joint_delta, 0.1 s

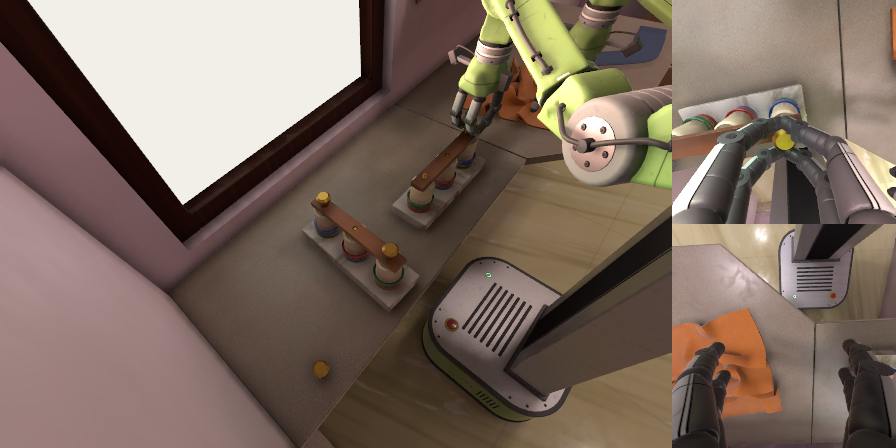R joints 2 -63 52 123 120 148 28, 232 -202 138, 0 0 -100, 0 100 0, 126, tips 18 -74 147, 18 74 147, -18 74 147, -18 -74 147. L joints -38 -51 92 63 132 132 -113, 327 7 135, 0 0 -100, -22 -98 0, 0, tips 20 2 145, 18 -7 146, -18 -4 146, -18 5 146. Torso joints 769. Base. Camera 111 602 603, 45 -37 -81, -72 -69 -9

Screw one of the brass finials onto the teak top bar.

L499481540462517473253500t498487490i500524483m500523484r500477483 B500500500
